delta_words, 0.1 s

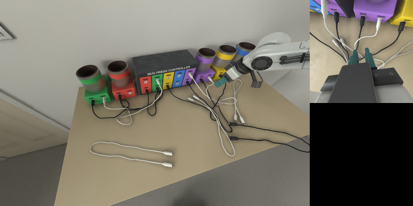R 345 385 406, -17 95 26, 83 -1 56, 23. Base. Head -14 54. Camera 497, 0 81 58, 100 0 0

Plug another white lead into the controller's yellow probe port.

R left 61 down 5 near 16 tipnear 2 ccw 9 tipright 1 B500500500 E499500
